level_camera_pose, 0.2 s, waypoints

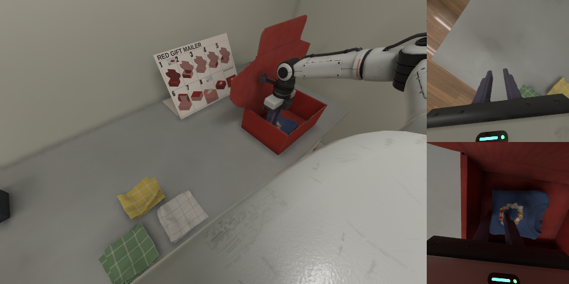R 250 532 538, 1 100 1, 77 -2 63, 29. L -439 442 -53, -6 100 7, 2 -7 100, 28. Base. Head -36 50. Camera 586, 0 77 64, 100 0 0
R562633384501600501577498563029 L390611237494600507502493600028 B500500500 E500500

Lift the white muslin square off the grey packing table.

R563620385503600502577496563029 B501500501 E501500
